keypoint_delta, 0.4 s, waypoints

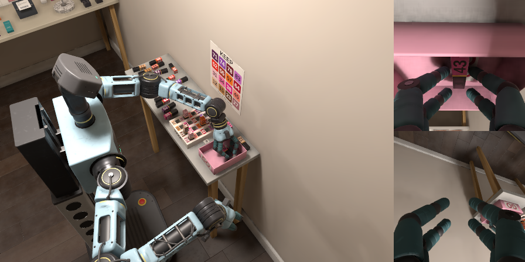R 60 1042 471, 28 88 37, -80 0 60, 27, tips 19 -22 131, 19 21 131, -19 21 131, -19 -21 131. L 89 1200 833, 24 89 -38, 85 -1 53, 27, tips 19 21 132, 19 -22 131, -19 -19 131, -19 19 130. Base. Camera 1228, -3 78 62, 100 4 0

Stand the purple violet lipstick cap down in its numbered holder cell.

R500500500504500497497500503t500500500i500500500m500500500r500500500 L495456508499499498508499501t500500499i500500500m500499501r500502500
